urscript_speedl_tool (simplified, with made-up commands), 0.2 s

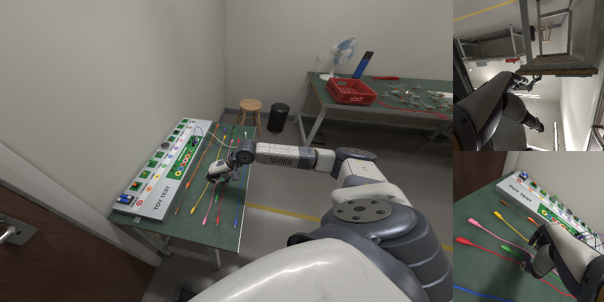R -38 570 374, -1 100 -8, -97 1 22, 10, tips 17 29 107, 17 65 108, 6 44 74, -10 40 66, -21 39 59. L -262 700 -183, -17 -70 69, -62 -47 -63, 96, tips 15 12 123, 21 -106 124, 4 -106 125, -13 -107 122, -28 -104 102. Base. Head -30 44. Camera 1375, 0 70 71, 100 0 0

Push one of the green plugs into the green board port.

right: speedl(in_tool([0.003, -0.009, 0.025, 0.00, 0.00, 0.00]), a=5)
right: rq_move(228)
right: set_thumb([0.000, 0.000, 0.000])
right: set_index([0.000, 0.000, 0.000])
right: set_middle([0.000, 0.000, 0.000])
right: set_ring([0.000, 0.000, 0.000])
right: set_little([0.000, 0.000, 0.000])
left: speedl(in_tool([0.000, 0.000, 0.000, 0.00, 0.00, 0.00]), a=5)
left: rq_move(0)
left: set_thumb([0.000, 0.000, 0.000])
left: set_index([0.000, 0.000, 0.000])
left: set_middle([0.000, 0.000, 0.000])
left: set_ring([0.000, 0.000, 0.000])
left: set_little([0.000, 0.000, 0.000])
set_base([0.000, 0.000, 0.00])
set_head([0.00, 0.00])
